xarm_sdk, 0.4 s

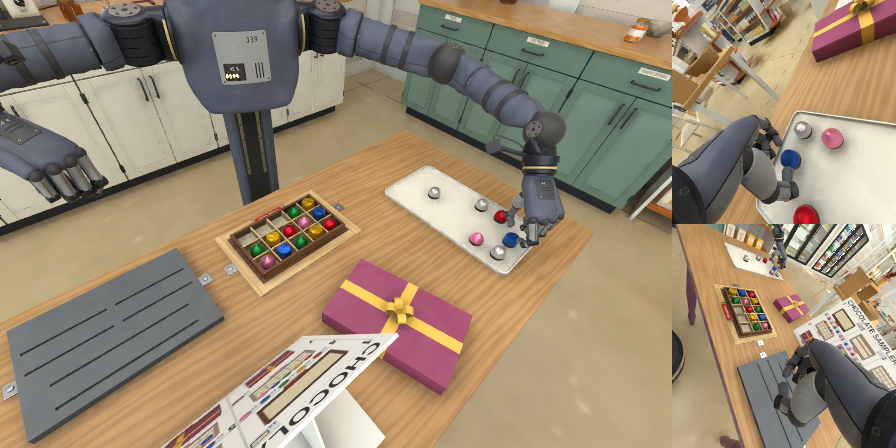R 500 -300 179, 0 0 -100, 50 87 0, 0, tips 17 35 107, 18 58 108, 7 43 74, -10 40 66, -21 39 60. L 666 474 17, 0 0 -100, -96 29 0, 20, tips 17 -22 107, 17 -71 108, 6 -43 74, -10 -40 66, -21 -39 59. Base. Camera 966 -67 515, -64 26 -72, 33 94 4
right.set_servo_cartesian([500.1, -299.7, 179.3, 179.9, 0.0, 150.1])
right.set_gripper_position(4)
right.move_thumb(17.2, 35.2, 106.7)
right.move_index(18.3, 58.1, 108.1)
right.move_middle(6.5, 43.1, 73.9)
right.move_ring(-10.1, 40.1, 65.8)
right.move_little(-21.1, 38.8, 59.6)
left.set_servo_cartesian([665.9, 474.2, 17.1, 179.8, 0.0, -107.1])
left.set_gripper_position(179)
left.move_thumb(16.9, -22.3, 106.7)
left.move_index(16.8, -71.4, 108.2)
left.move_middle(6.4, -43.5, 74.2)
left.move_ring(-10.1, -39.9, 65.9)
left.move_little(-21.1, -38.8, 59.2)
base.move(0.0, 0.0, 0.0)

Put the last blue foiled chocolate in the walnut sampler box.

right.set_servo_cartesian([500.4, -299.6, 179.2, 179.9, 0.0, 150.1])
right.set_gripper_position(9)
right.move_index(18.2, 58.0, 108.1)
right.move_middle(6.5, 43.9, 73.8)
right.move_ring(-10.2, 40.4, 65.3)
right.move_little(-21.6, 39.5, 58.9)
left.set_servo_cartesian([667.8, 475.1, 4.2, 179.8, 0.0, -107.1])
left.set_gripper_position(107)
left.move_thumb(16.9, -25.8, 105.7)
left.move_index(18.1, -61.5, 108.3)
left.move_middle(6.4, -43.6, 73.8)
left.move_ring(-10.2, -39.8, 65.9)
left.move_little(-20.7, -38.8, 59.2)
base.move(-0.2, 0.0, 0.0)
